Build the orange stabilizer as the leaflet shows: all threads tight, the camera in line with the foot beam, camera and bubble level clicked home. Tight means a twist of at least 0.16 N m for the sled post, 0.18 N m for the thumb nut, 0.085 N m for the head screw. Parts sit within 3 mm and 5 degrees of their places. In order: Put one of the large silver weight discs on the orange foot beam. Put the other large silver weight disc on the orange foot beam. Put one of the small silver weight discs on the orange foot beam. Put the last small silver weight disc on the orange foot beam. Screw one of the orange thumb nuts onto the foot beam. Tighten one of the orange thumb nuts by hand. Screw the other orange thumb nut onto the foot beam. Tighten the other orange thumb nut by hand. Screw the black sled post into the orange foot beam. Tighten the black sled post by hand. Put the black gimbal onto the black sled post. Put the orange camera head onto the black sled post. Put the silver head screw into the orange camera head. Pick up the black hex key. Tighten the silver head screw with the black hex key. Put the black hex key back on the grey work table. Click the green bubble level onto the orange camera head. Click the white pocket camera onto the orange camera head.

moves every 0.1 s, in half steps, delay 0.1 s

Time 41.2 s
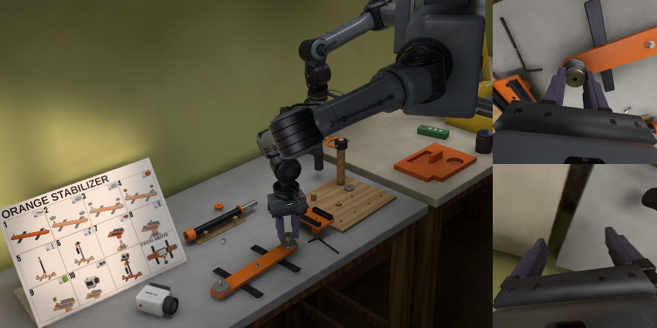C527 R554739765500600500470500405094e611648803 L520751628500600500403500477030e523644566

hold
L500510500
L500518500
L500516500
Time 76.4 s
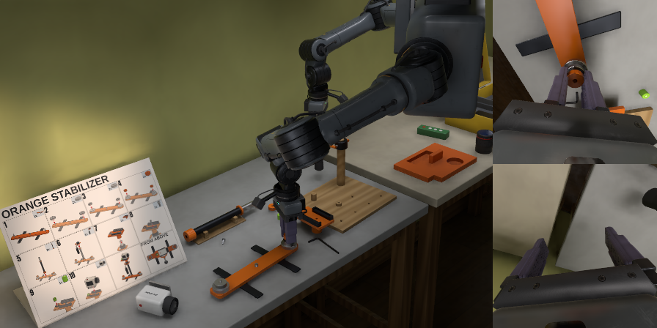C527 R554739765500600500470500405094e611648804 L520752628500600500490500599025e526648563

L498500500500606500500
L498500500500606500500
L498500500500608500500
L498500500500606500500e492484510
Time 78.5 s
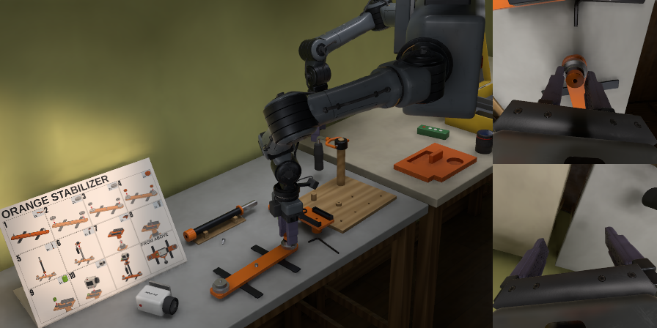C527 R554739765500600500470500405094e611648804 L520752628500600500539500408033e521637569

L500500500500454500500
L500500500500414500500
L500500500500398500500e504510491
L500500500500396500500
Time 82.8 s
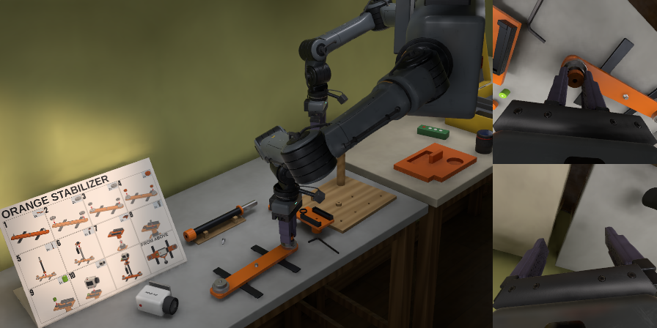C527 R554739765500600500470500405094e611648804 L520752628500600500438500422025e529655561

L500500500500606500500
L500500498500606500500
L500500498500606500500e494486503
L500500498500606500500
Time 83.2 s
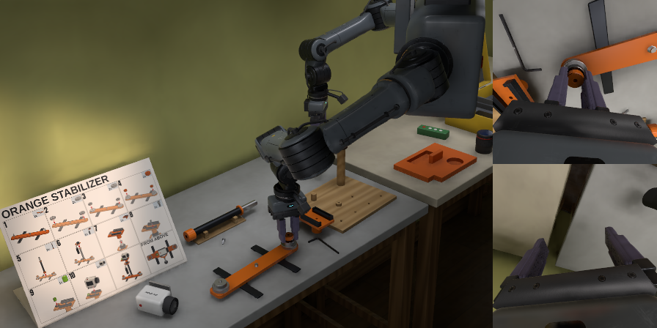C527 R554739765500600500470500405094e611648804 L520752628500600500400500493025e528653561

L500500498500606500500
L498500498500606500500
L498500498500606500500e493486505
L498500498500606500500
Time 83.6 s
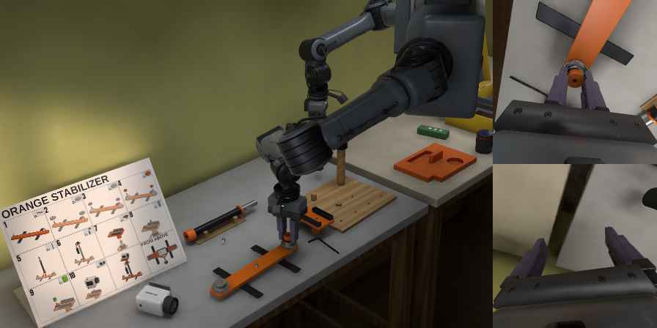C527 R554739765500600500470500405094e611648803 L520752628500600500427500568025e527650562

L498500498498606500500
L498500498498608500500
L498500498500606500500e493488507
L498500500500606500500
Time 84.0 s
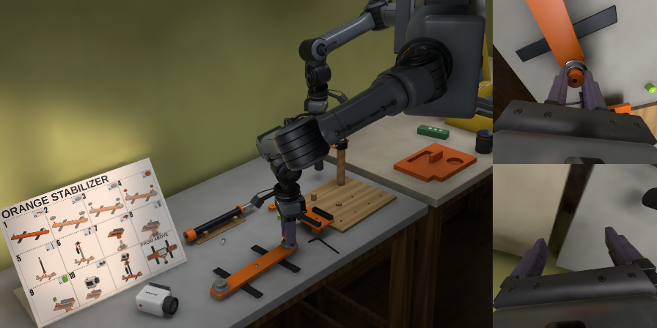C527 R554739765500600500470500405094e611648804 L520752628500600500500500600025e525648563

L498500500500606502500
L498500500500606502500e493484507
L498500500500606500500
L498500500500606500500
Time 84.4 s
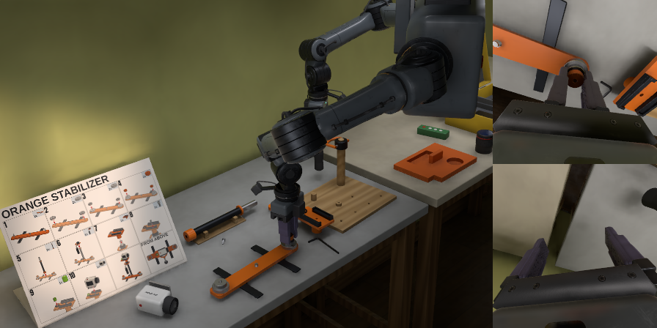C527 R554739765500600500470500405094e611648803 L520752627500600500580500560025e524645564

L498500500500606500500
L498500500500606500500e492482510
L498500500500606500500
L498500502500608500500
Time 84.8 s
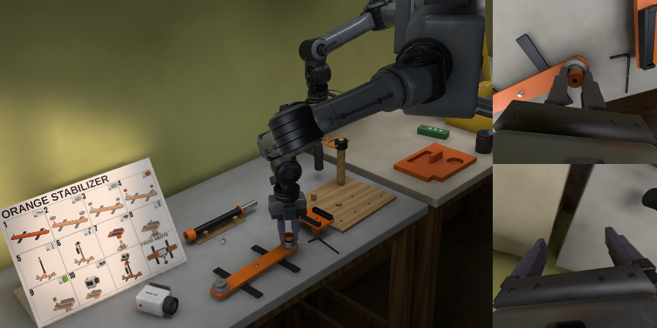C527 R554739765500600500470500405094e611648804 L520752627500600500600500492025e523642566

L498500502500606500500
L498500502500606500500
L500500500500606500500e492482514
L500500500500600500500
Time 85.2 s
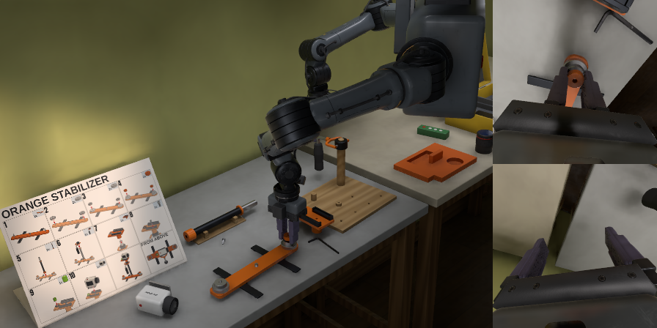C527 R554739765500600500470500405094e611648804 L520752628500600500562500422025e521638568

L500500500500560500500
L500500500500520500500
hold
hold
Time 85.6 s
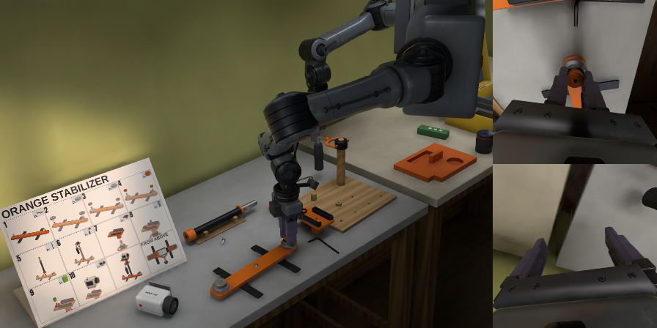C527 R554739765500600500470500405094e611648804 L520752628500600500538500408025e521637569

L500500500500500500510
L500500500500500500508
hold
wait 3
L500500500500492500500
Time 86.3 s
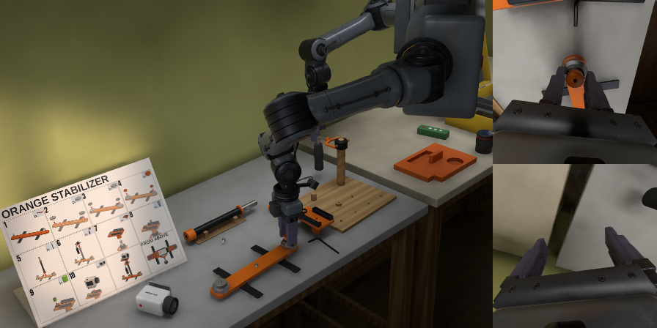C527 R554739765500600500470500405094e611648804 L520752628500600500538500408033e521637569

L500500500500454500500
L500500500500414500500
L500502500500396500500
L500500500500394500500e505512493
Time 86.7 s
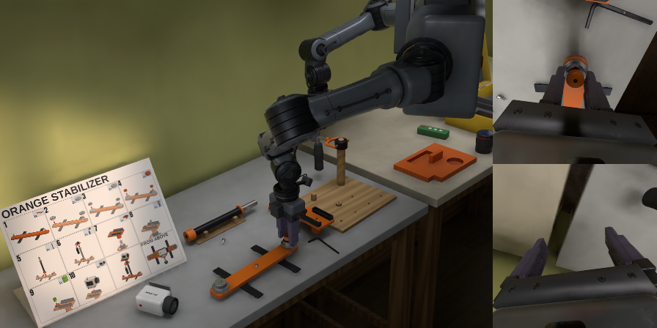C527 R554739765500600500470500405094e611648804 L520752628500600500575500434033e522640567

L500500500500394500500
L500500500500394500500
L500500500500394500500
L500500500500394500500e505510493
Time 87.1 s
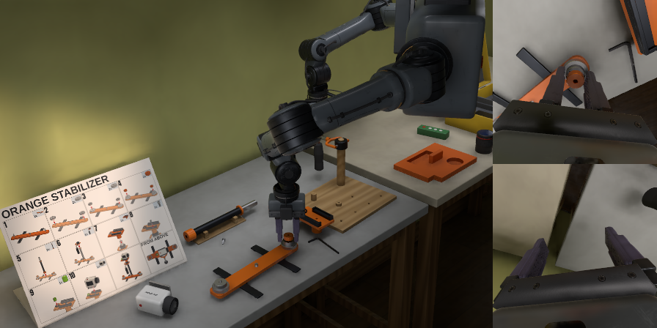C527 R554739765500600500470500405094e611648804 L520752628500600500600500510033e523643565

L500500500500394500500
L500500500500394500500
L500500500500394500500
L500500500500394500500e506512497
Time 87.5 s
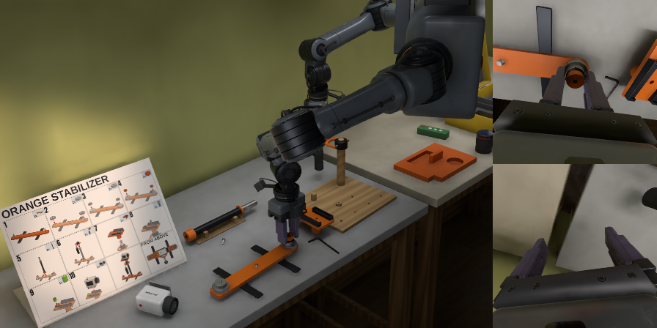C527 R554739765500600500470500405094e611648804 L520752628500600500552500585033e525646564

L500500500500394500500
L500500500500394500500
L500500500500394500500e504510499
L500500500500394500500
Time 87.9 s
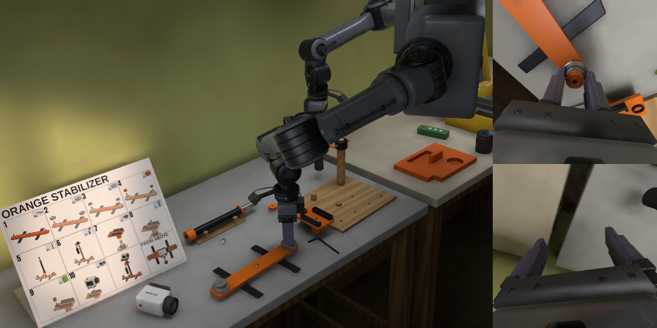C527 R554739765500600500470500405094e611648804 L520752628500600500483500598033e526649562

L500500500500394500500
L500500500500394500500
L500500500500394500500e502508502
L500500500500394500500
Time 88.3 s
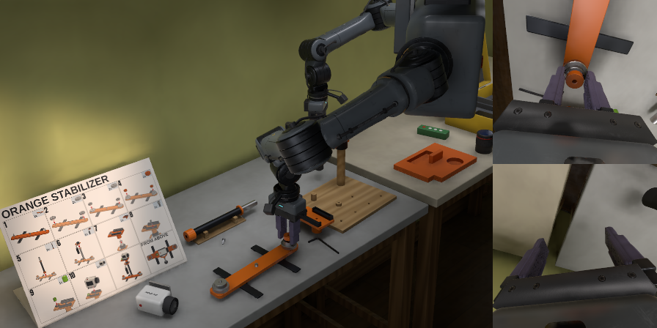C527 R554739765500600500470500405094e611648804 L520752628500600500416500554033e527651562

L500500502500394500500
L502502500500394498500
L500500500500394498500e504508497
L498500500500394500500
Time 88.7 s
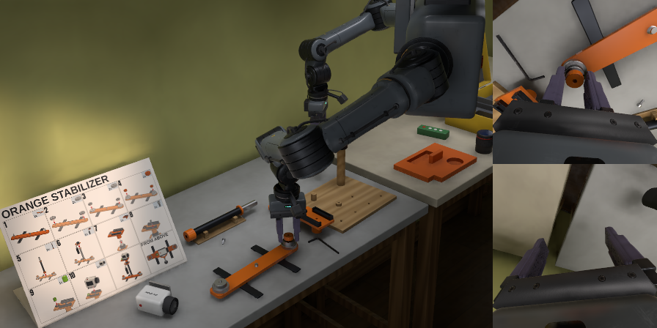C527 R554739765500600500470500405094e611648804 L520752628500600500403500475033e528654561

L500500500500394500500
L502500500500394500500
L500500500500394500500e502504500
L498500500500402500500
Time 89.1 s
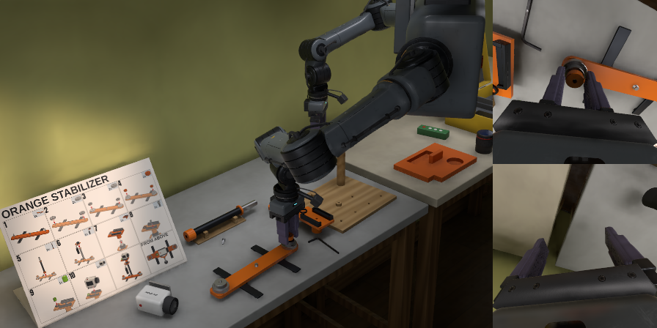C527 R554739765500600500470500405094e611648804 L520752628500600500452500412033e529656560

L500500500500440500500
L502500500500480500500
L500500500
hold
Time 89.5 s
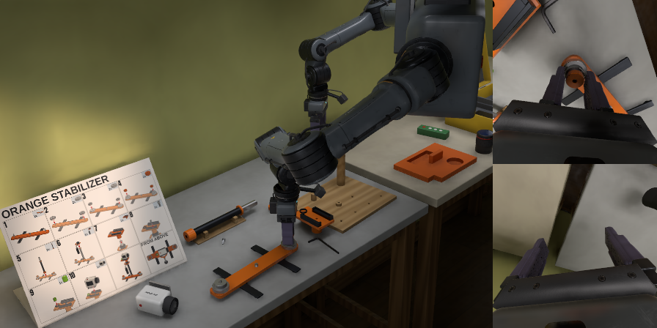C527 R554739765500600500470500405094e611648804 L520752628500600500488500401033e530657560

L500500500500500500467
hold
hold
hold
hold
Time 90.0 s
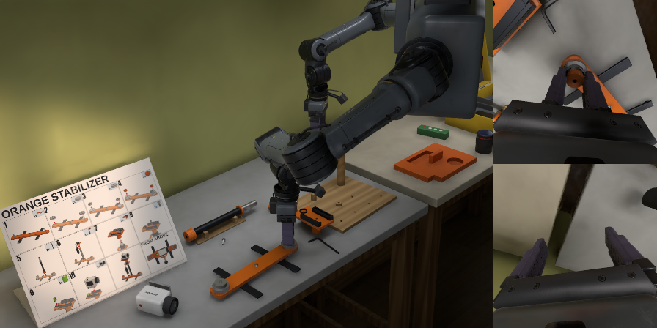C527 R554739765500600500470500405094e611648804 L520752628500600500488500401026e530657560

hold
L500500500500508500500
L500500500500544500500
L500500500500582500500
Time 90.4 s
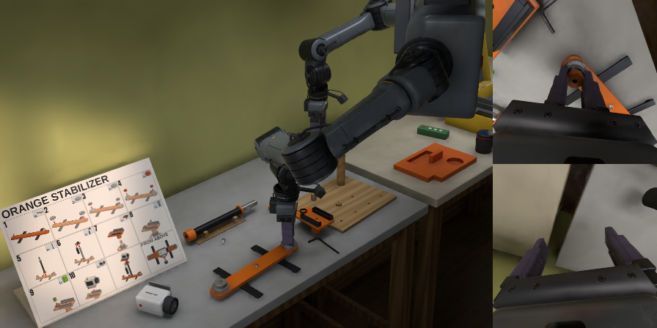C527 R554739765500600500470500405094e611648804 L520752628500600500473500404025e530656560

L500500500500598500500
L500500500500600500500e493486503
L500500500500602500500
L500500500500602500500
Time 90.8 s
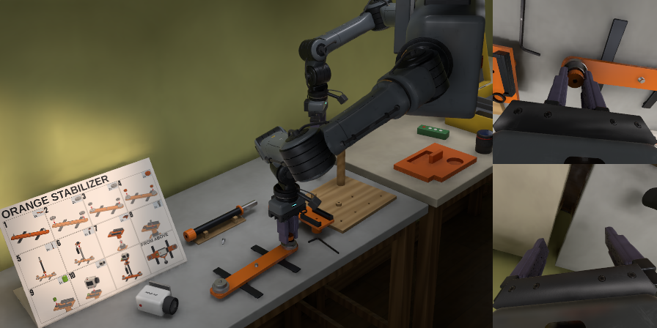C527 R554739765500600500470500405094e611648804 L520752628500600500413500450025e528654561

L500500498500602500500
L500500498500602500500e494488503
L500500498500602500500
L498500498500602500500
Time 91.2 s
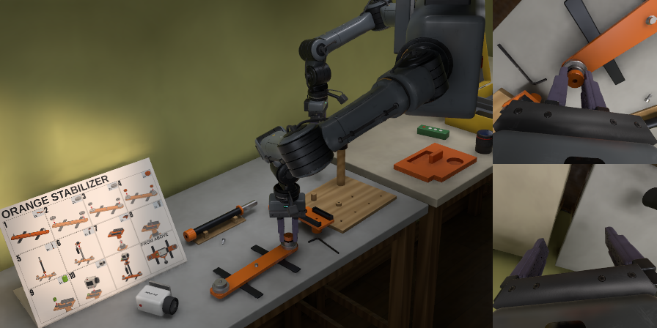C527 R554739765500600500470500405094e611648804 L520752628500600500403500526025e527652562

L498500498500602500500
L498500498500600500500e493486505
L498500498500600502500
L498500498500602502500
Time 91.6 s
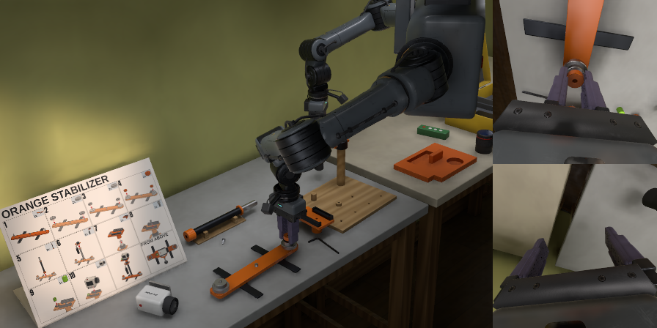C527 R554739765500600500470500405094e611648804 L520752628500600500450500587025e526650562

L498500500500602500500
L498500500500602500500e493486505
L498500500500602502500
L498500500500600502500
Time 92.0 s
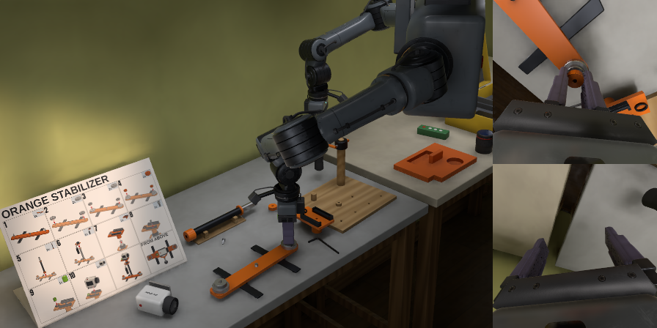C527 R554739765500600500470500405094e611648804 L520752628500600500536500593025e525647564

L498500500500600500500e493486507
L498500500500602500500
L498500500500602500500
L498500500500602500500
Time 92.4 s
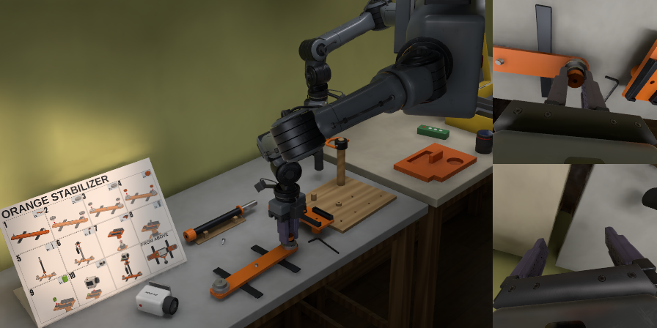C527 R554739765500600500470500405094e611648803 L520752628500600500587500550025e524645565

L498500500500602500500e493484505
L498500500500602500500
L498500500500604500500
L498500500500596500500e494486509
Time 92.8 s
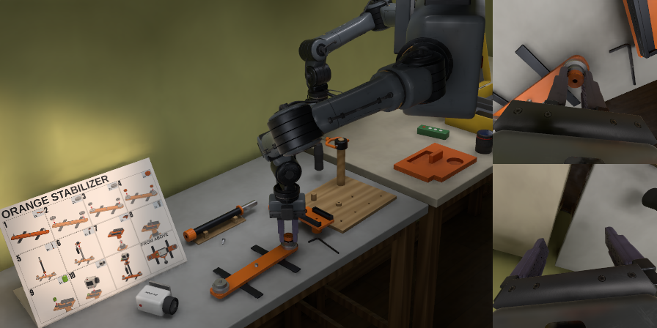C527 R554739765500600500470500405094e611648804 L520752628500600500594500466026e523642566

L500500500500560500500
L500500500500522500500
L500500500500506500500
hold
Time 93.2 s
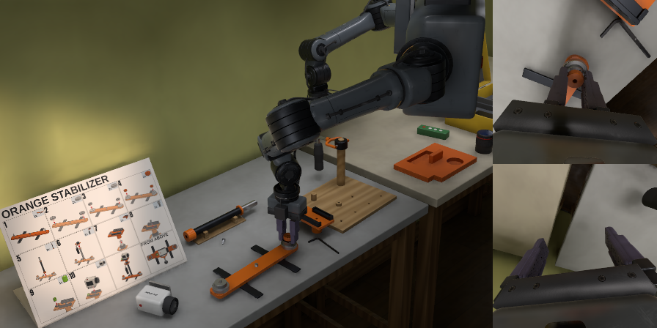C527 R554739765500600500470500405094e611648804 L520752628500600500587500450026e522640567

L500500500500504500500
L500500500500516500500
L500500500500528500500
L500500502500522500500
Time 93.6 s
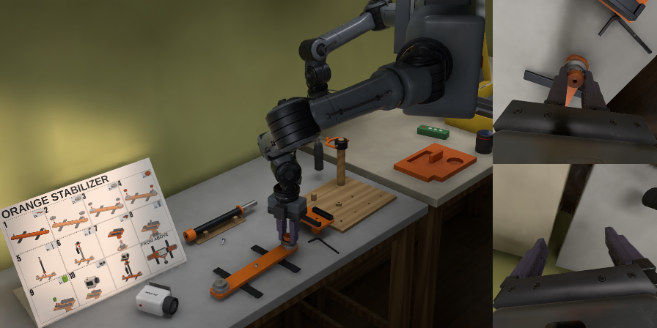C527 R554739765500600500470500405094e611648804 L520752627500600500581500441026e522640567

hold
L500500502
hold
L500500502500502500500
L500500502500516500500
L500500502500528500500
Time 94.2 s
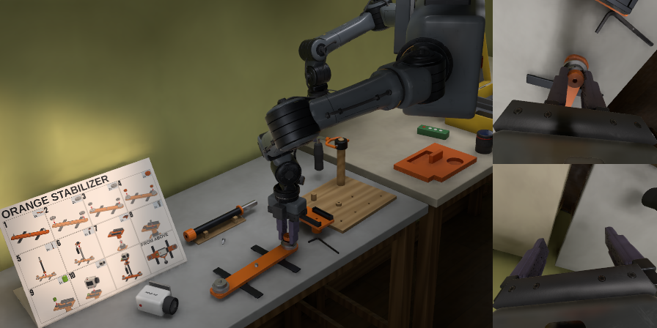C527 R554739765500600500470500405094e611648804 L520752627500600500577500437025e522640568

L500500502500520500500
hold
L500500502500504500500
hold
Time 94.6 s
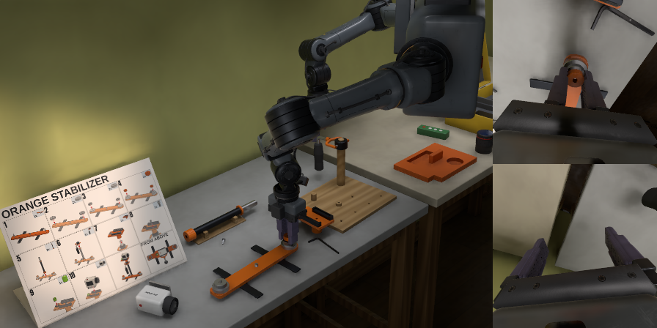C527 R554739765500600500470500405094e611648804 L519752627500600500570500429025e522639568

L500500502500502500511
hold
hold
hold
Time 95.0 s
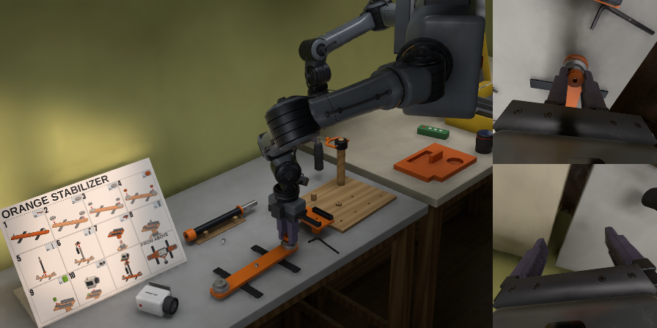C527 R554739765500600500470500405094e611648804 L519752628500600500570500428033e521639568

hold
hold
hold
L500464510500500500505
L497432527500496500500
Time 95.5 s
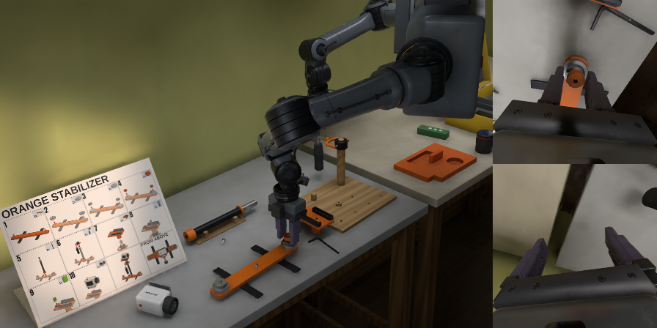C527 R554739765500600500470500405094e611648804 L520747629500600500570500428036e521638568

L487440561500470500500e477470541
L484466590500442500500e466490578
L484484601500422500500e467506587
L485494594500410500500
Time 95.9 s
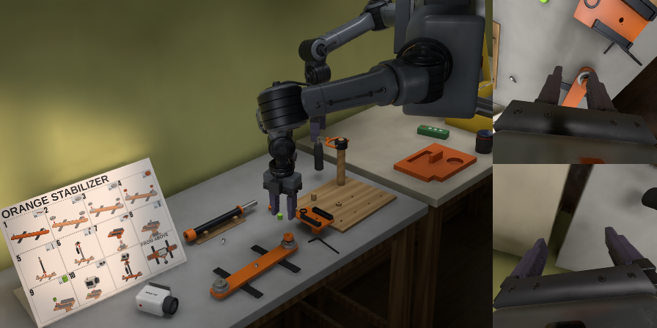C527 R554739765500600500470500405094e611648804 L517740646500600500592500460041e516635582

L484498588500406500500
L484500586500406500500
L486504588500406500500
L485512592500410500500
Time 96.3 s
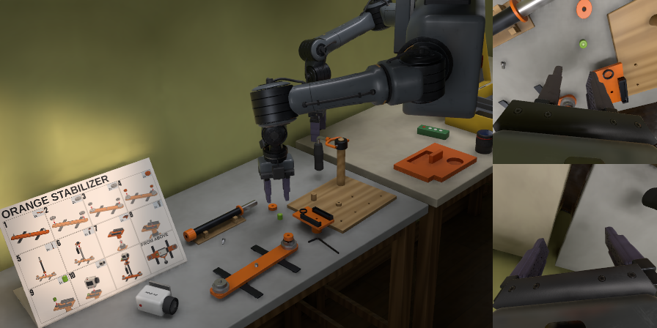C527 R554739765500600500470500405094e611648803 L514740666500600499595500531041e513641600

L483532595500430502500
L486546588500456502500
L492532554502478502500
hold
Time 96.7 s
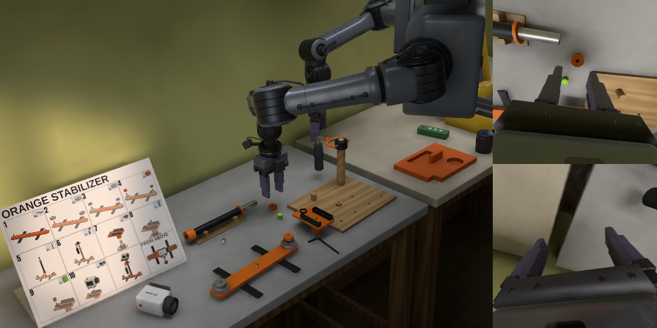C527 R554739765500600500470500405094e611648803 L511747684500600500576500565041e515649617

L497500496
L500500498500502500500
hold
hold
